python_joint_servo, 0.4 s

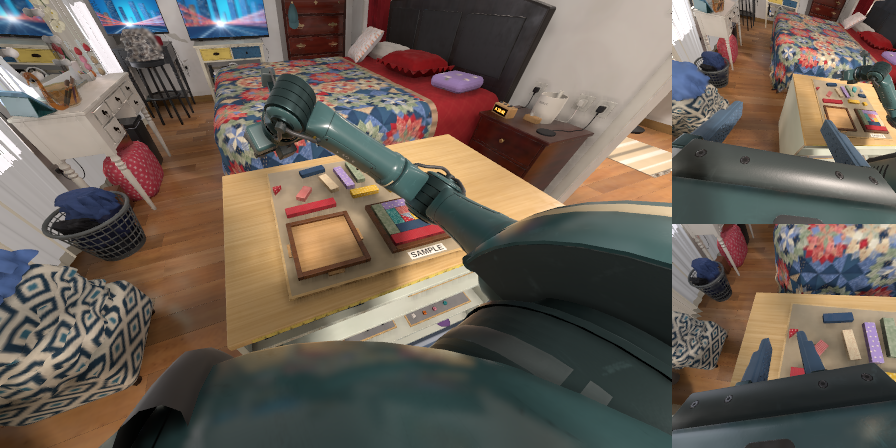R joints 61 30 -44 106 -149 92 39, 596 -151 1008, 75 4 -65, 12 -99 8, 36. L joints 32 77 63 142 -59 105 42, 223 295 1209, 85 -29 -45, -33 -94 -1, 110. Torso joints 329. Base. Head -30 46. Camera 99 -40 1259, 60 -35 -72, -50 -87 0
right.servo_j([1.063, 0.518, -0.776, 1.858, -2.602, 1.598, 0.678])
right.gripper.move(0.036)
left.servo_j([0.554, 1.340, 1.093, 2.487, -1.037, 1.833, 0.740])
left.gripper.move(0.110)
torso.move(0.329)
base.move(0.000, 0.000, 0.000)
head.move(-0.521, 0.800)

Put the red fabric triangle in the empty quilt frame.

right.servo_j([1.202, 0.443, -1.020, 1.615, -2.674, 1.606, 1.000])
head.move(-0.520, 0.800)
